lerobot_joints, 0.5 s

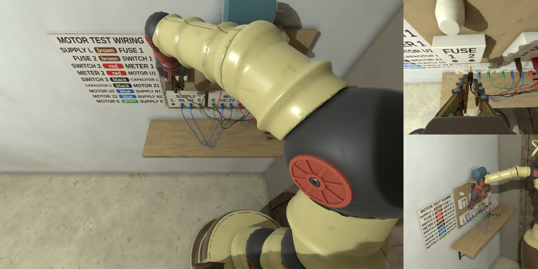R joints -31 -2 18 85 -17 57 40, 597 262 328, 45 -1 -89, -3 -100 0, 11. Torso joints 120. Base. Camera 50 191 742, 59 -3 -81, -4 -100 0
{"j1.pos": -31.0, "j2.pos": -1.7, "j3.pos": 17.9, "j4.pos": 85.0, "j5.pos": -17.0, "j6.pos": 56.6, "j7.pos": 39.6, "grip.pos": 9, "t1.pos": 120.3, "forward.pos": 0.0, "left.pos": 0.0, "turn_left.pos": 0.0}

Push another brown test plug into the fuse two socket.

{"j1.pos": -31.0, "j2.pos": -1.7, "j3.pos": 18.0, "j4.pos": 85.0, "j5.pos": -17.1, "j6.pos": 56.3, "j7.pos": 39.7, "grip.pos": 0, "t1.pos": 120.3, "forward.pos": 0.1, "left.pos": 0.0, "turn_left.pos": 0.0}
